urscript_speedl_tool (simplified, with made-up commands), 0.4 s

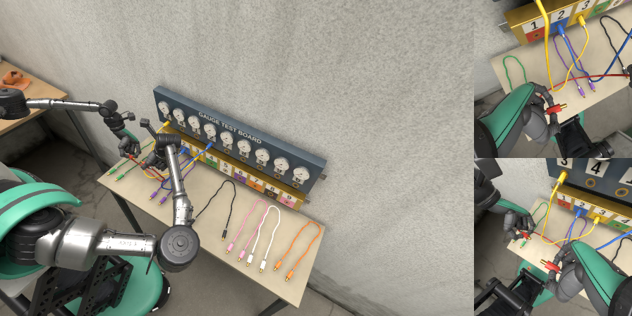R -281 749 538, -66 68 -32, 23 59 77, 2, tips 18 35 105, 18 60 107, 6 45 62, -10 43 56, -22 42 50. L -390 824 634, -3 64 -77, -43 -70 -57, 3, tips 17 -35 106, 21 -60 107, 6 -46 62, -10 -43 56, -22 -42 51. Base. Camera 967, 7 77 63, 100 -8 0

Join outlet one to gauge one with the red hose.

right: speedl(in_tool([-0.003, -0.018, -0.088, -0.08, 0.82, 0.89]), a=5)
right: rq_move(255)
right: set_thumb([0.000, 0.000, 0.000])
right: set_index([0.000, 0.000, 0.000])
right: set_middle([0.000, 0.000, 0.000])
right: set_ring([0.000, 0.000, 0.000])
right: set_little([0.000, 0.000, 0.000])
left: speedl(in_tool([0.056, -0.037, -0.005, -0.17, 0.90, -0.87]), a=5)
left: rq_move(255)
left: set_thumb([0.000, 0.000, 0.000])
left: set_index([0.000, 0.000, 0.000])
left: set_middle([0.000, 0.000, 0.000])
left: set_ring([0.000, 0.000, 0.000])
left: set_little([0.000, 0.000, 0.000])
set_base([0.000, 0.000, 0.000])
